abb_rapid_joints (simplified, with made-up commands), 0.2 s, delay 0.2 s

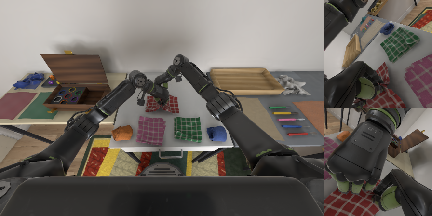R joints 63 4 -47 46 77 -81 -60, 566 8 851, -8 0 -100, 1 100 0, 0, tips 15 34 124, 19 49 125, 4 48 125, -13 47 121, -28 49 109. L joints 48 20 -50 92 66 -75 -42, 482 0 852, 15 0 -99, 1 100 0, 0, tips 14 -39 125, 22 -53 126, 4 -50 127, -13 -47 122, -28 -49 109. Torso joints 400. Base. Head 0 55. Camera 96 0 1362, 57 0 -82, 0 -100 0
T_ROB_R: MoveAbsJ [63.1,4.0,-47.5,45.8,77.3,-80.8,-60.4], v10, fine, tool0;
T_ROB_R: g_MoveTo 0.0;
T_ROB_R: Set_thumb [15.3,34.1,124.2];
T_ROB_R: Set_index [19.0,49.1,125.1];
T_ROB_R: Set_middle [4.4,48.5,124.7];
T_ROB_R: Set_ring [-12.9,46.6,121.2];
T_ROB_R: Set_little [-27.7,48.8,109.4];
T_ROB_L: MoveAbsJ [47.7,19.7,-49.9,91.7,66.3,-75.1,-42.4], v10, fine, tool0;
T_ROB_L: g_MoveTo 0.0;
T_ROB_L: Set_thumb [14.2,-38.7,125.0];
T_ROB_L: Set_index [21.9,-53.2,126.0];
T_ROB_L: Set_middle [3.9,-50.2,126.7];
T_ROB_L: Set_ring [-12.8,-47.4,121.9];
T_ROB_L: Set_little [-27.8,-49.1,109.2];
Set_torso [400.2];
Set_base [0.0,0.0,0.0];
Set_head [-0.1,55.0];

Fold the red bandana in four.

T_ROB_R: MoveAbsJ [64.1,4.9,-47.0,48.6,77.5,-82.7,-58.3], v100, fine, tool0;
T_ROB_R: Set_thumb [17.0,51.0,118.6];
T_ROB_R: Set_index [19.4,37.2,120.0];
T_ROB_R: Set_middle [4.8,45.1,123.2];
T_ROB_R: Set_ring [-12.9,47.4,121.1];
T_ROB_R: Set_little [-27.8,49.6,109.3];
T_ROB_L: MoveAbsJ [49.1,19.9,-49.4,93.8,66.4,-76.7,-39.9], v100, fine, tool0;
T_ROB_L: Set_thumb [17.0,-59.2,117.5];
T_ROB_L: Set_index [20.3,-41.9,121.6];
T_ROB_L: Set_middle [4.7,-42.2,122.8];
T_ROB_L: Set_ring [-12.7,-48.0,121.8];
T_ROB_L: Set_little [-27.8,-49.8,109.2];
Set_base [0.0,0.1,0.0];
Set_head [-0.3,55.1];
